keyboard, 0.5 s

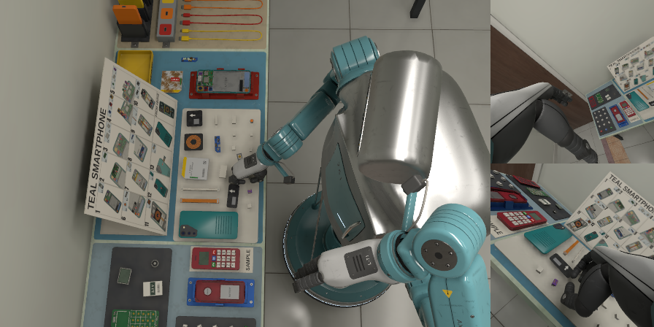R -44 1436 423, 1 99 -11, -100 0 -10, 4, tips 18 33 106, 18 61 108, 7 43 74. L 110 813 99, 0 100 0, 97 0 24, 96, tips 15 12 123, 21 -106 124, 4 -106 125. Base. Camera 2296, -3 95 32, 100 4 0

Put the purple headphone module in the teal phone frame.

R> d2 f7 s6 q1
